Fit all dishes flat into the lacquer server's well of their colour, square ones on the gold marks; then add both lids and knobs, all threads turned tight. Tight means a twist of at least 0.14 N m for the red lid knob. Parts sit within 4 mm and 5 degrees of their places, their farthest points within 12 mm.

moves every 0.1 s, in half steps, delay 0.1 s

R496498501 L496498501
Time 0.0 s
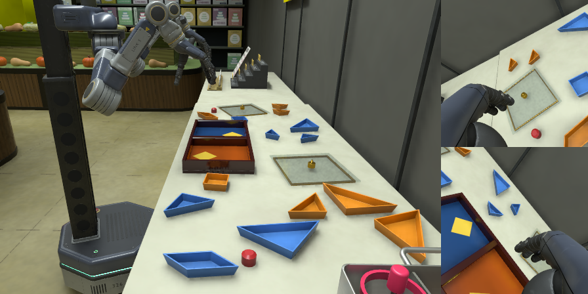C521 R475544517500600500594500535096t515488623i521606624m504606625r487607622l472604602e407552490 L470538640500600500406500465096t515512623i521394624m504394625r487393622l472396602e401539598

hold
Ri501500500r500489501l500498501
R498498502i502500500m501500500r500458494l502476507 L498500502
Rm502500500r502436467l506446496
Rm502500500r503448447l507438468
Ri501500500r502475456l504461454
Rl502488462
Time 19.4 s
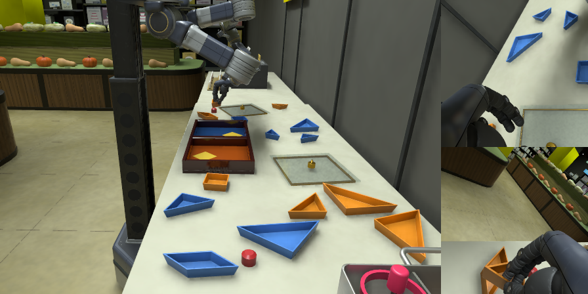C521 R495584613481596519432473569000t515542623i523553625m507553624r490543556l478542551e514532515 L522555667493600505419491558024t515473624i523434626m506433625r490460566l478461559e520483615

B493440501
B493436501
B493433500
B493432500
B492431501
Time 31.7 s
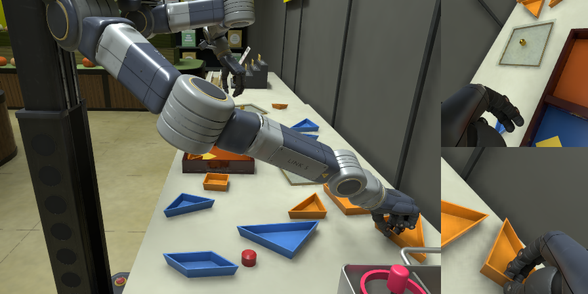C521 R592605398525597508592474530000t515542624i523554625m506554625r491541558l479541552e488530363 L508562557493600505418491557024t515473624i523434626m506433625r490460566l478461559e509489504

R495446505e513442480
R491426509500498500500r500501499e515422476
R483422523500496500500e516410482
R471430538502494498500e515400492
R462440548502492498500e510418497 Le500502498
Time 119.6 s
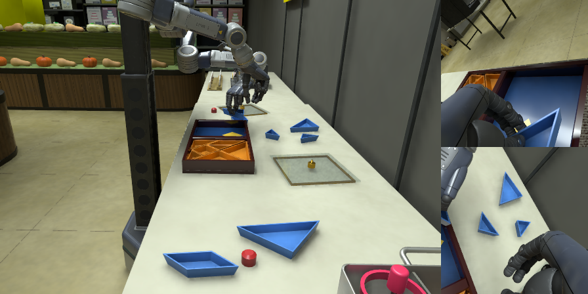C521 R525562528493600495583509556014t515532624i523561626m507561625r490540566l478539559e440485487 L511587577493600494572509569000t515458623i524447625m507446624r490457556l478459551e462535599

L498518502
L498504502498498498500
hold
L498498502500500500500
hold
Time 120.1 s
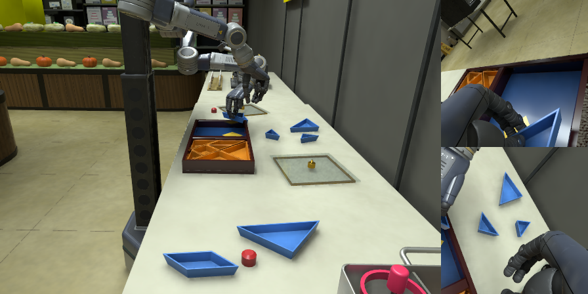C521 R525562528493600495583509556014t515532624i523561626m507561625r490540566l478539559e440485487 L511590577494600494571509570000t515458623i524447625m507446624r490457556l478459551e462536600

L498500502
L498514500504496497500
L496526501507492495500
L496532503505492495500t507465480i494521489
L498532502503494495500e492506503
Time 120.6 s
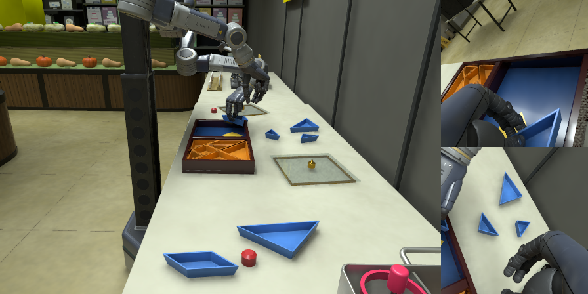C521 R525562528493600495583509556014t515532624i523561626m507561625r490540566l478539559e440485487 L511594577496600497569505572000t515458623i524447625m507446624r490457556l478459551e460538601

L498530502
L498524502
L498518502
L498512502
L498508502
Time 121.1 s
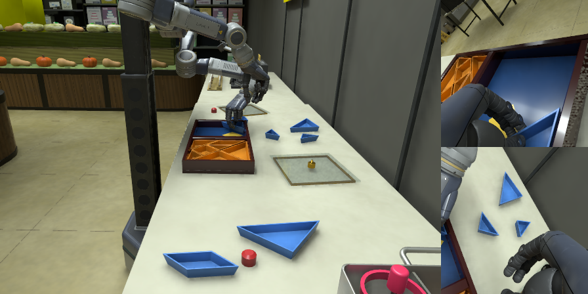C521 R525562528493600495583509556014t515532624i523561626m507561625r490540566l478539559e440485487 L511601577497600498568503574000t515458623i524447625m507446624r490457556l478459551e460540602

L498504502
L498502502
hold
hold
R512504516500502498500t500499500i500502500m500502500 Lt503481492i497511495m499510495
R528510530502504498500 Lt500501500i500501500m500501500
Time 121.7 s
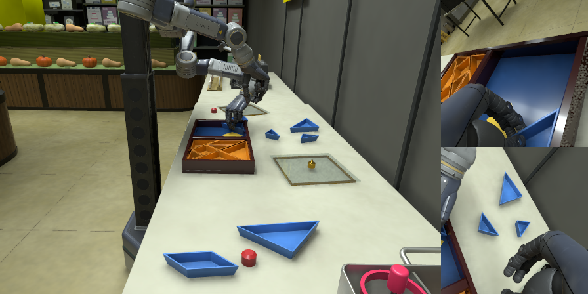C521 R525562528493600495583509556014t515532624i523561626m507561625r490540566l478539559e440485487 L511602577498600498568503574000t515458623i524447625m507446624r490457556l478459551e460541602

R547514544502508498500 Lt500501500i500498500m500499500
R560520556501510496500 Lt500502500i500497500m500497500
R572524569501512496500e610496505 Lt500502500i500496500m500496500
R579528576503514494500e622506517 Lt500505500i500494500m500494500r500501502l500501501
R584528579503514494500 Lt500506500r501503503l501503503
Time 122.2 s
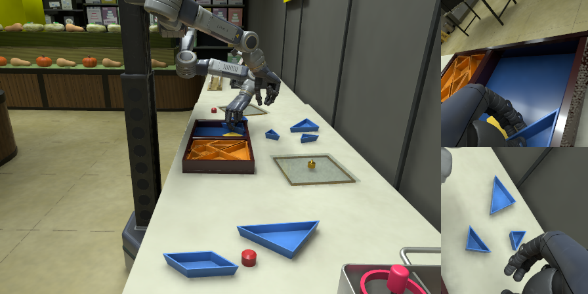C521 R540567541495600497587506549017t515531624i523563626m507563625r490540566l478539559e463484486 L511602577498600498568503574003t515461624i524444625m507443625r490457556l478459551e460541602

R584528581503514494500 L498494500m500498500r500502506l501502505
R584530581503514494500 L496478501r500501504
R586530581503514492500 L497458506500498500500r500500503
R586528579501516492500e591562558 L502442530500488500500r500500502l500499503e492480489
R586530579501516494500e584554567 L506436560502476498500i499500500r500500502e490482489
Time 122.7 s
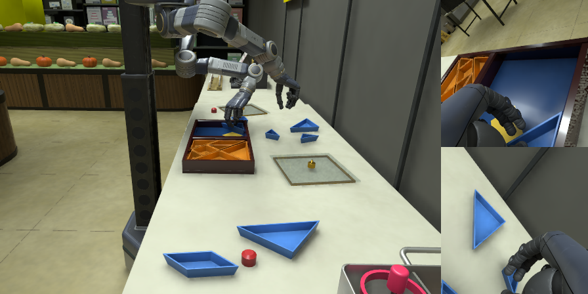C521 R565576563500600500593500538017t515531624i523563626m507563625r490540566l478539559e493497496 L511598577498600498567503574013t515467624i524439625m507439625r490459561l479461556e459540601

R586530581503514492500e577554576 L511444591502464498500r500500502l500500503e495492497
R586530579501514492500e570550583 L514456611502456500500m500499501r500500502e506500501
R585530577501516492500e563546592 L517464619504450499500r500500502e525482490
R583530577501516494500e556542597 L517468621504450499500r500500502e545452476
R576530568501514494500e544536597 L517470621504450499500e571428474
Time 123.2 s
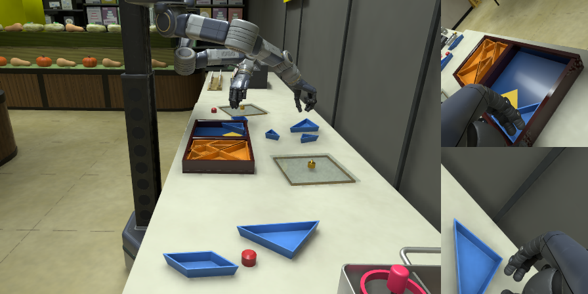C521 R589585585506600501597494525017t515531624i523563626m507563625r490540566l478539559e515510518 L515584602500600499536501593013t515467624i523439625m507438625r490460565l478461559e459536599

R562532556501510494500e531532589 L517470623504450499500e593418483
R541534537501508494500e517528566 L517472623506450501500e611416501
R521532517 L517472623506450501500e624412519
R507520505 L517470623506450499500e631408544
L517470623504450501500e630408565
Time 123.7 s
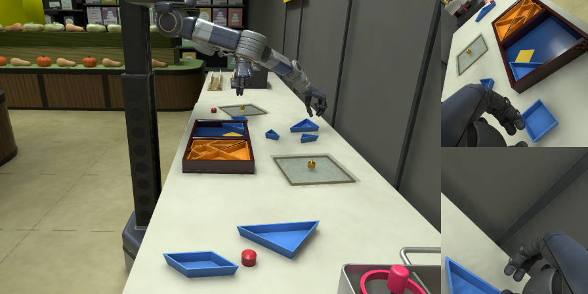C521 R604594598510599502598490517017t515531624i523563626m507563625r490540566l478539559e523518538 L520575636499600502489498599013t515467624i523439625m507438626r490460566l478461559e485514597

L517470623504452501500e621416582
L519470625506452501500e600432595
L520470626506450501500e580466594
L519470623504450501500e565486590
L515472609505456503500e550490580
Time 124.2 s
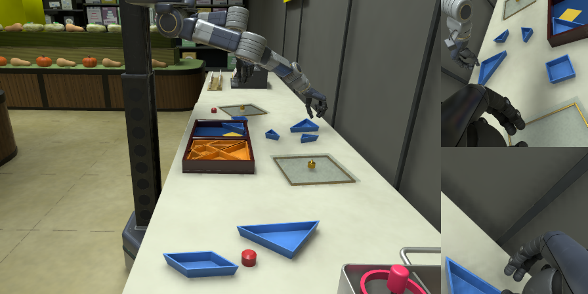C521 R605595598511599502598489516017t515531624i523563626m507563625r490540566l478539559e523519539 L526567669497600505444494583013t515467624i523439625m507438626r490460566l478461559e515495620

L513476593504462501500e535490566
L508484570502472500500
L504488546502482500500
L501492522502490500500
hold
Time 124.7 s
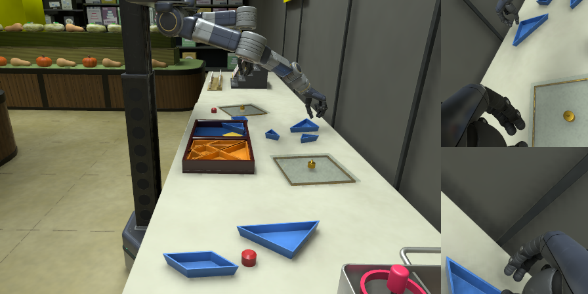C521 R605595599510599502598489516017t515531624i523563626m507563625r490540566l478539559e523518539 L529562692493600505421492560013t515467624i523439625m507438626r490460566l478461559e525493637

hold
hold
hold
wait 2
R498498498 L500500498
hold
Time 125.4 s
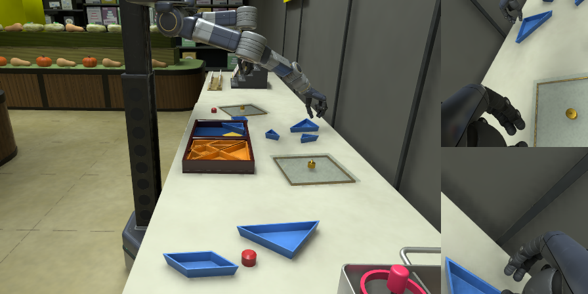C521 R605595598510599502598489516017t515531624i523563626m507563625r490540566l478539559e523518539 L529561693493600505420492559013t515467624i523439625m507438626r490460566l478461559e525493638

hold
hold
R498514500
R498528500
R496532501
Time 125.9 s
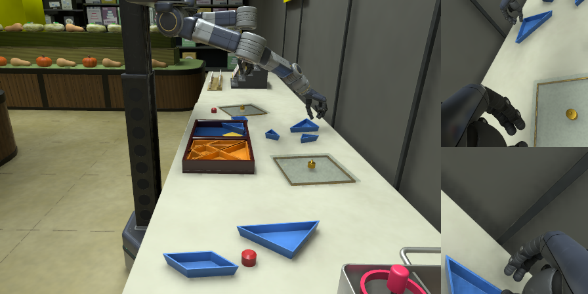C521 R605597598510599502598490516017t515531624i523563626m507563625r490540566l478539559e522519539 L529562693493600505420492559013t515467624i523439625m507438626r490460566l478461559e525493637

R498532500
R498526498
R496520499
R498512500
R496506501
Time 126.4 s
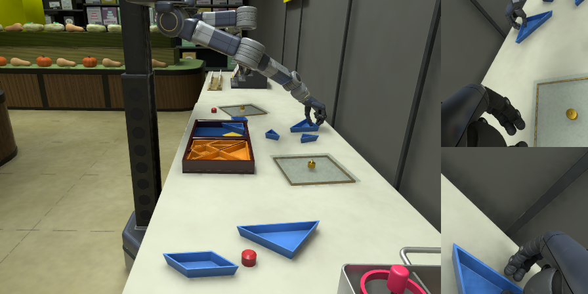C521 R605604598510599502598490516017t515531624i523563626m507563625r490540566l478539559e522524542 L529562693493600505420492559013t515467624i523439625m507438626r490460566l478461559e525493637

hold
R498500498
hold
hold
Rt500505500i500495500m500496500
Rt500506500i500494500
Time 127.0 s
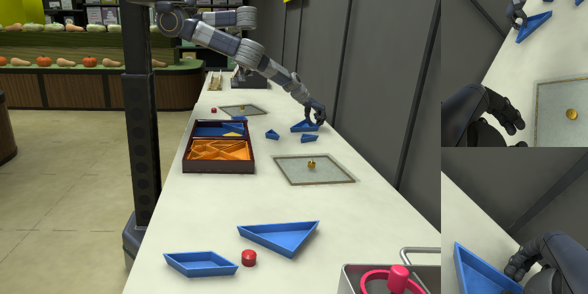C521 R605605598510599502598489516017t515531624i523563626m507563625r490540566l478539559e521525543 L529562693493600505420492559013t515467624i523439625m507438626r490460566l478461559e525493637

Ri500494500m500495500
Rt500505500i500493499m500495500
Rt500505500i500494500m500495500
Rt500505500i500494500m500495500
Rt500500499i500500499m500495500
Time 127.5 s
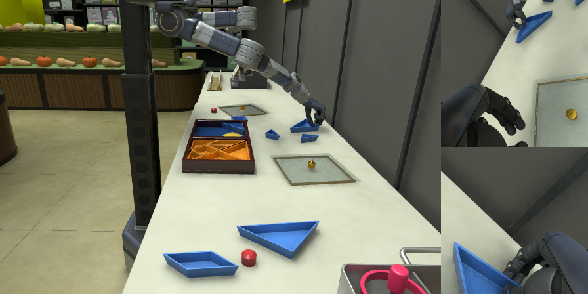C521 R605605598510599502598489516001t515538625i524554626m507555625r490540566l478539559e521525543 L529562693493600505420492559013t515467624i523439625m507438626r490460566l478461559e525493637

Rt501509497i499494498m499497499
Rt503526489i497487494m499490494r500501498l500500498
Rt505539479i495481491m498485490r500500497l501500497
Rt506542475i494478489m498482488
Rr500500497l501501497
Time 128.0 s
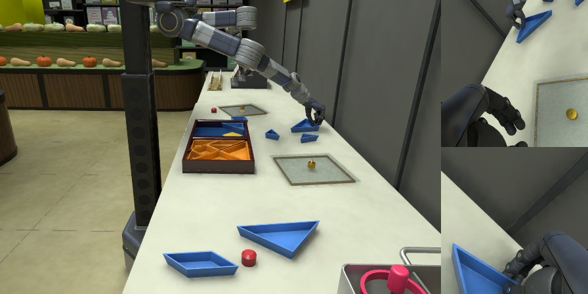C521 R605605598510599502598490516000t515541624i525552626m508554625r490540564l479539557e521525543 L529562693493600505420492559013t515467624i523439625m507438626r490460566l478461559e525493637

Rt506540476m497481488r500500497
Rm497481488l500500498
Rr500500497l500500498
hold
Rr500501497l500501498
hold
R496494501
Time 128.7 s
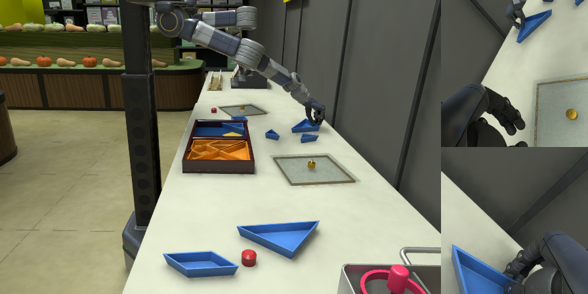C521 R605605598510599502598490516000t514542624i524553626m507554625r490540559l479540553e521525543 L529562693493600505420492559013t515467624i523439625m507438626r490460566l478461559e525493637

R496478501r500501498l500501498
R496458501
R492436503e509464481
R483420508500498502500r499502499e509452475
R457414524501492504500e504452469
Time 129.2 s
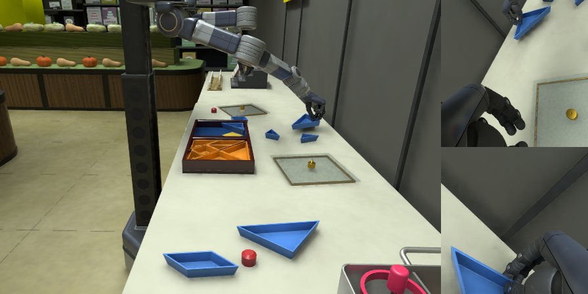C521 R604597599511599502598489516000t514542624i524552626m507554625r490542556l478542551e522520539 L529562693493600505420492559013t515467624i523439625m507438626r490460566l478461559e525493637

R433418538499486504500e500454470
R414438548499480504500e499464478
R403458558499478506500e501474490
R397476561499478506500e502484498
R396488563499478506500e505490509 L498500500
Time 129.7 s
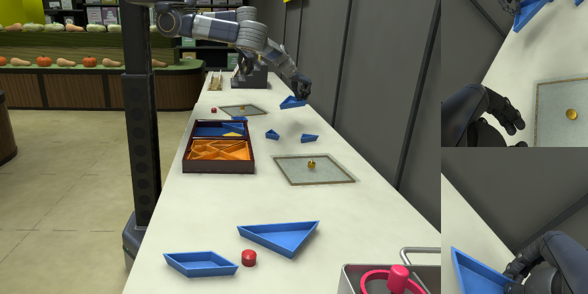C521 R585578610507600502595493530000t514542624i524552626m507554625r490543556l478542551e522509532 L529562693493600505420492559013t515467624i523439625m507438626r490460566l478461559e525493637

R396494563497476506500e506498515
R394498563497476506500e510498525
R394500563497478506500e511500533
R393500561497478506500e511502539
R395500561497478505500e512502543
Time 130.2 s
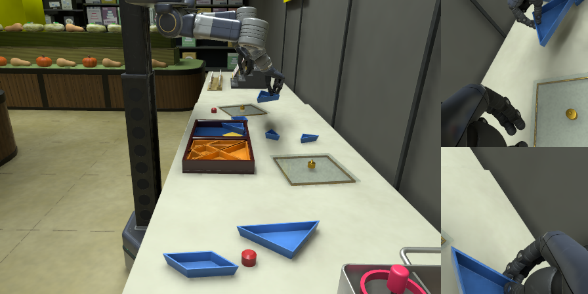C521 R557576627501600500586499550000t514542624i524552626m507554625r490543556l478542551e524507537 L529562693493600505420492559013t515467624i523439625m507438626r490460566l478461559e525494637

R397500561497478505500e511506551
R407500555497480505500t508539476m498480487e509506551
R422502545497482505500e507506548
R444508532499488504500e503508536
R468514517500494502500
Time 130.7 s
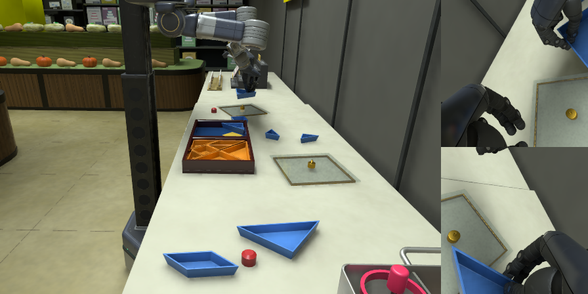C521 R530577643497600497575504566000t514541624i524552626m506553625r490543556l478542551e527509551 L529562693493600505420492559013t515467624i523439625m507438626r490460566l478461559e525494637

R485510506500496500500
hold
hold
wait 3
R500500498
hold
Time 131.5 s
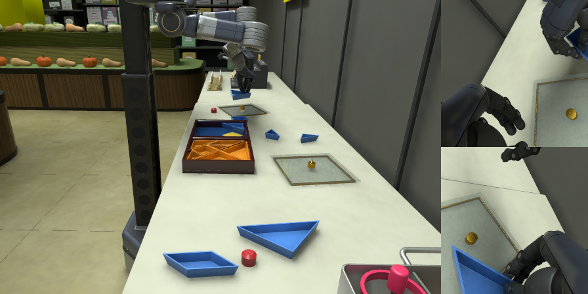C521 R526579646497600497572505569000t514541624i524552626m506553625r490543556l478542551e527510554 L529562693493600505420492559013t515467624i523439625m507438626r490460566l478461559e525494637

hold
R498498498
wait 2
B498495500
B494486500
Rt508539477i494478488 B489475500
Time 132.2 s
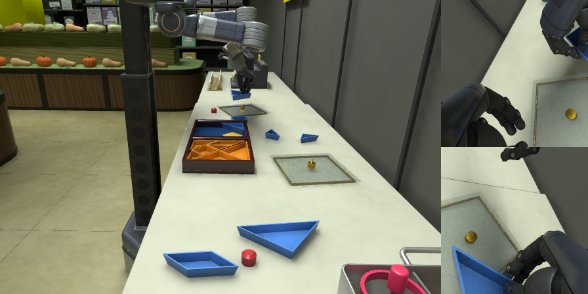C521 R526579645497600496572505569000t514541624i524552626m506553625r490543556l478542551e527510553 L529562692493600505420492559013t515467624i523439625m507438626r490460566l478461559e525494637

B484466500
B481459499
B478452499
B476447500
B474444500
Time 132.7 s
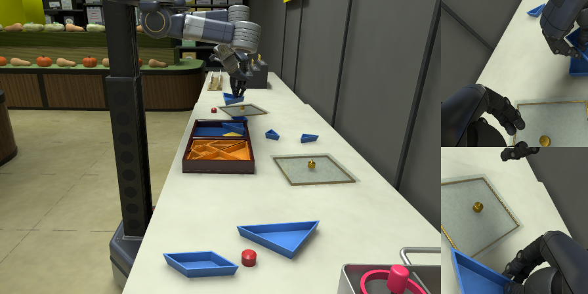C521 R515579622497600497573505569000t514541624i524552625m506553625r490543556l478542551e517510533 L518562669493600505420492560013t515467624i523439625m507438626r490460566l478461559e515493616

B474442499
B474441499
B474443500
B475446500
B478451500
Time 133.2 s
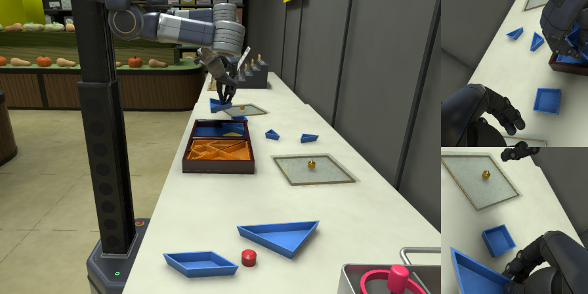C521 R500579590497600497573504569000t514541624i524552625m506553625r490543556l478542551e502510501 L503562637493600505420491560013t515467624i523439625m507438626r490460566l478461559e500494585

B481457500
B484465499
B488473499
B492482500
hold
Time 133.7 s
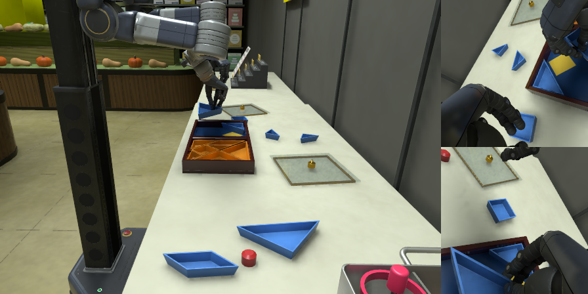C521 R490579569497600497573504569000t514541624i524552625m506553625r490543556l478542551e491510478 L494561616494600506420491560013t515467624i523439625m507438626r490460566l478461559e490494562

hold
hold
hold
hold
L495496493500500500500
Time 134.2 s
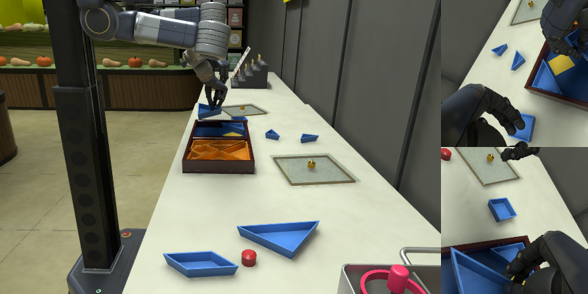C521 R490579570497600497573505569000t514541624i524552625m506553625r490543556l478542551e491510477 L494562617493600505420492560013t515467624i523439625m507438626r490460566l478461559e489494561

hold
L498498500
hold
hold
R491506509500498500500
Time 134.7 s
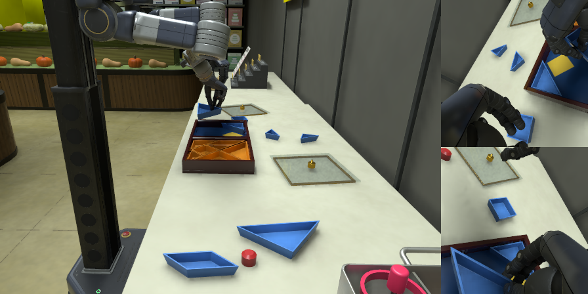C521 R490579569497600497573505569000t514541624i524552625m506553625r490543556l478542551e491510477 L493562616493600505420491560013t515467624i523439625m507438626r490460566l478461559e489494561

R486516516
R490528512500498500500
R495532505
R498520500
hold
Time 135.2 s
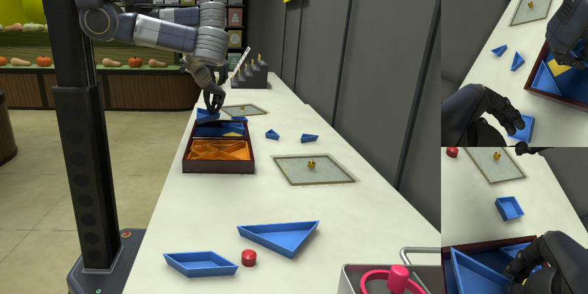C521 R488585572497600497572505570000t514541624i524552625m506553625r490543556l478542551e490514480 L493562617493600505420492560013t515467624i523439625m507438626r490460566l478461559e489494561

hold
hold
R498504498500506498500
R498510498498510498500
R498520498498510498500i493478488e498508516
R500530498498510498500
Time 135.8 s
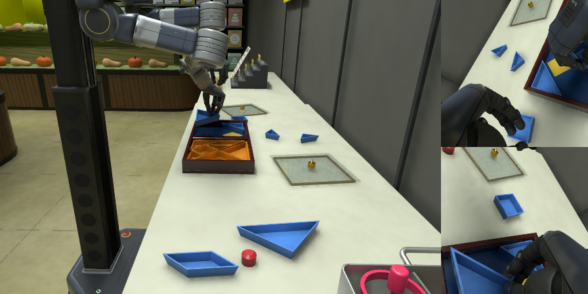C521 R488587571497600496574505567000t514541624i524552625m506553625r490543556l478542551e490516481 L493562616493600505420492560013t515467624i523439625m507438626r490460566l478461559e489494561

R500538498
R498542498
R498540500500502500500
R498534500e495516507
R498526498
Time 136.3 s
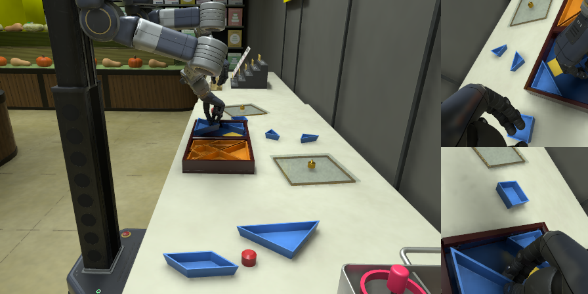C521 R489597571497600495578505563000t514541624i524551625m506553625r490543556l478542551e488522484 L493562616493600505420492560013t515467624i523439625m507438626r490460566l478461559e489494561

R498518498
R498510498
R498506498
hold
hold
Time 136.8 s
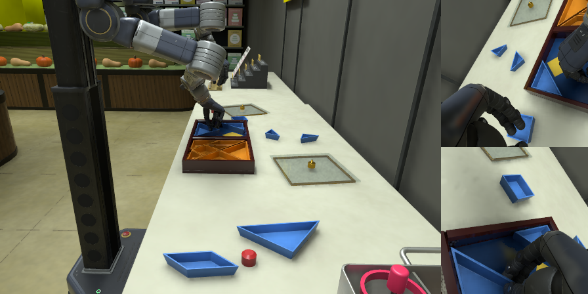C521 R489602571497600495578505563000t514541624i524551625m506553625r490543556l478542551e487524484 L493562616493600505420492560013t515467624i523439625m507438626r490460566l478461559e489494561

Rt506531484i495482491m499485491 L498498516e507486519
Rt502511496i498494497m500495497 L497498535e512474545
Rt500499500i501501500m500501500 L497500551e516482554
Rt500498500i501502500m499502500 L498500559500498500500
Rt500497500i501503500m500503500 L500498555
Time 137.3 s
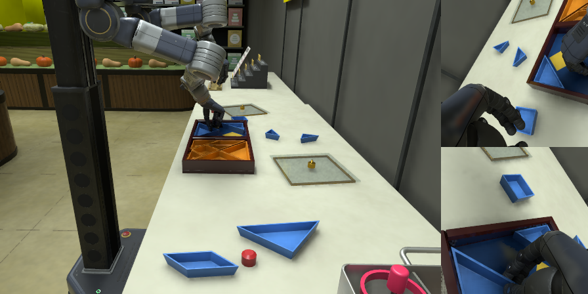C521 R489602571497600495578505563000t514540624i524552625m506554625r490543556l478542551e487524484 L493562623493600505420492560013t515467624i523439625m507438626r490460566l478461559e491490569

Rt500497500i500504500m499504500 L498498541
Rt501493499i500508500m500508500r500498504l500498504 L497498521
R498496498t501495500m500505500r500499504l500499503
R498476498i500504500m501502500r500498507l501498506
R501456492i500501500r500500504
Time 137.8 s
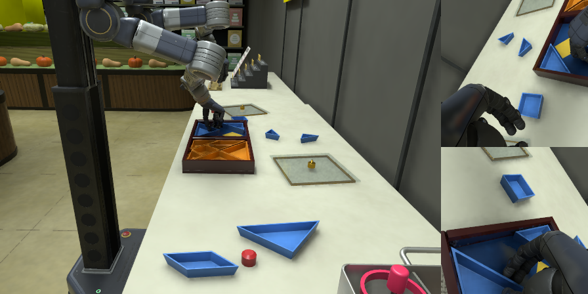C521 R489602572497600495578505563013t515533624i524560625m506562625r490542559l478540553e487524484 L493562633493600505420492559013t515467624i523439625m507438626r490460566l478461559e493492578

R515448464500510498500r500500504l500500503e509470464
R529450431502520498500r500500502l500500502e505470437
R538466400504528497500r500500502e495480410
R544484379503536495500e485488393
R545494371501538496500r500500501l501500501e473494395
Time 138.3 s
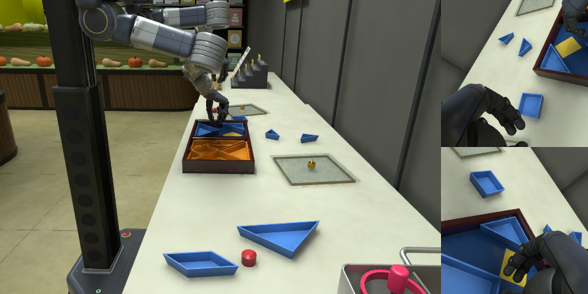C521 R495591558499600497586503551014t515532624i524561625m507561625r490541564l478540558e488518470 L493562633493600505420492559013t515467624i523439625m507438626r490460566l478461559e493492578

R541498371501538496500r500499501l501500501e464496400
R535500374501538494500e458494405
R531500376501538494500r500499501e453492412
R527498377499538494500e448492418
R525498375499538494500e443490425
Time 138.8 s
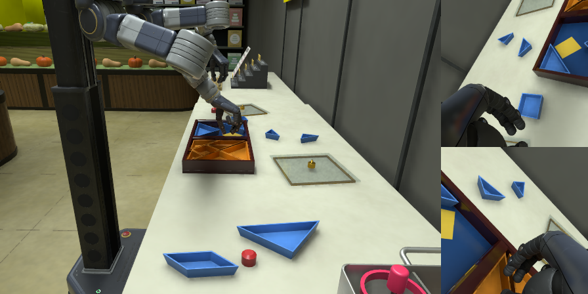C521 R506590522503600499599497517014t515532624i524561625m507561625r490540566l479539559e477516442 L493562633493600505420492559013t515467624i523439625m507438626r490460566l478461559e493492578

R521500378499538494500e442488429
R515500379499538496500e439488436
R509500380499538496500e438488444
R507500380499538494500e439488454
R504498382497538494500e440490460
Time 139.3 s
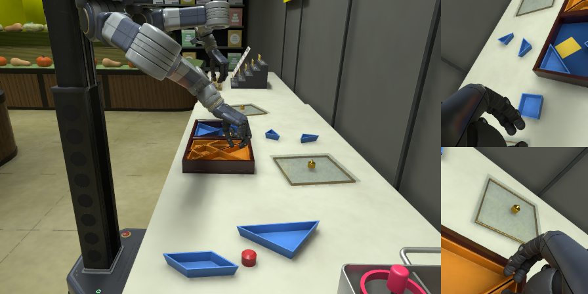C521 R511590488507600498598493480014t515532624i524561625m507561625r490540566l479539559e460513423 L493562632493600505420492559013t515467624i523439625m507438626r490460566l478461559e493492578

R498498383497538494500e438492464
R494500384497538494500e441492470
R492500384497538494500e444492476
R488498385495538495500e447492479
R482498385495538497500e449492483
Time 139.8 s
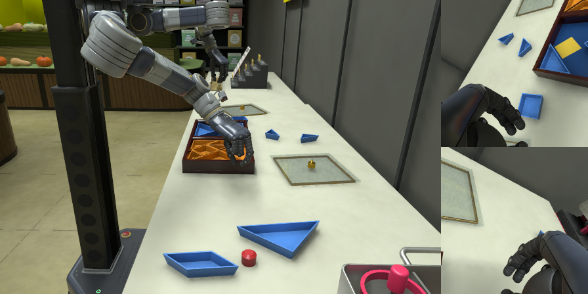C521 R511590454511599493583487446014t515532624i524561625m507561625r490540566l479539559e442510413 L493561632493600505420492559013t515467624i523439625m507438626r490460566l478461559e493492578

R478500388497538496500e452494487
R474500388495538495500e456496490
R470498387495538497500e456496492
R466498388495538497500e457500494
R462498390494538497500e463498495
